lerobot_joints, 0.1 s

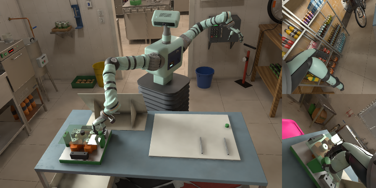R joints 89 131 -125 82 -129 85 -93, 65 -780 134, 0 0 -100, -75 -66 0, 17, tips 12 23 104, 20 53 105, 5 52 105. L joints -30 92 61 111 123 -95 46, 359 471 330, 0 0 -100, -100 0 0, 81, tips 13 10 103, 18 -89 104, 3 -89 105. Torso joints 301. Base. Camera 942 -1367 1003, -57 63 -53, 77 63 -9
{"right_j1.pos": 88.8, "right_j2.pos": 130.8, "right_j3.pos": -124.7, "right_j4.pos": 82.3, "right_j5.pos": -129.1, "right_j6.pos": 85.0, "right_j7.pos": -93.1, "right_grip.pos": 21, "right_thumb_x.pos": 11.9, "right_thumb_y.pos": 23.5, "right_thumb_z.pos": 104.0, "right_index_x.pos": 19.9, "right_index_y.pos": 53.4, "right_index_z.pos": 104.6, "right_middle_x.pos": 4.7, "right_middle_y.pos": 52.4, "right_middle_z.pos": 105.3, "left_j1.pos": -30.0, "left_j2.pos": 92.2, "left_j3.pos": 61.1, "left_j4.pos": 111.1, "left_j5.pos": 122.9, "left_j6.pos": -94.5, "left_j7.pos": 45.6, "left_grip.pos": 100, "left_thumb_x.pos": 12.7, "left_thumb_y.pos": 10.3, "left_thumb_z.pos": 103.3, "left_index_x.pos": 17.8, "left_index_y.pos": -89.0, "left_index_z.pos": 104.3, "left_middle_x.pos": 3.4, "left_middle_y.pos": -89.5, "left_middle_z.pos": 105.3, "t1.pos": 301.0, "forward.pos": 0.0, "left.pos": 0.0, "turn_left.pos": 0.0}

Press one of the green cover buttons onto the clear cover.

{"right_j1.pos": 88.7, "right_j2.pos": 130.7, "right_j3.pos": -124.5, "right_j4.pos": 82.3, "right_j5.pos": -129.1, "right_j6.pos": 85.2, "right_j7.pos": -93.2, "right_grip.pos": 21, "right_thumb_x.pos": 11.8, "right_thumb_y.pos": 22.4, "right_thumb_z.pos": 104.0, "right_index_x.pos": 19.9, "right_index_y.pos": 54.6, "right_index_z.pos": 104.7, "right_middle_x.pos": 4.7, "right_middle_y.pos": 53.6, "right_middle_z.pos": 105.5, "left_j1.pos": -30.0, "left_j2.pos": 92.3, "left_j3.pos": 61.1, "left_j4.pos": 111.1, "left_j5.pos": 122.9, "left_j6.pos": -94.5, "left_j7.pos": 45.6, "left_grip.pos": 100, "left_thumb_x.pos": 12.7, "left_thumb_y.pos": 10.2, "left_thumb_z.pos": 103.3, "left_index_x.pos": 17.8, "left_index_y.pos": -89.0, "left_index_z.pos": 104.3, "left_middle_x.pos": 3.4, "left_middle_y.pos": -89.4, "left_middle_z.pos": 105.3, "t1.pos": 301.0, "forward.pos": 0.2, "left.pos": 0.0, "turn_left.pos": 0.0}
